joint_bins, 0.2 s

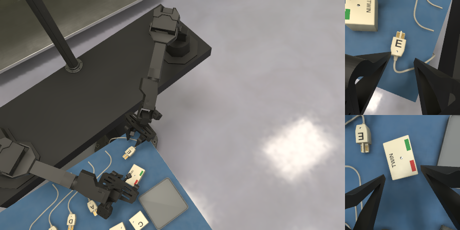R joints 30 33 75 26 70 93, 461 -141 49, -15 38 -91, 94 33 -2, 66. L joints 55 28 89 28 35 132, 337 -24 44, 6 -56 -82, -99 -10 -1, 43. Camera 744 -120 1127, -33 25 -91, 65 76 -2

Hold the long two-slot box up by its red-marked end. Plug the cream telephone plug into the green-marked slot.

129 132 131 132 120 121 255 127 139 120 137 123 122 167
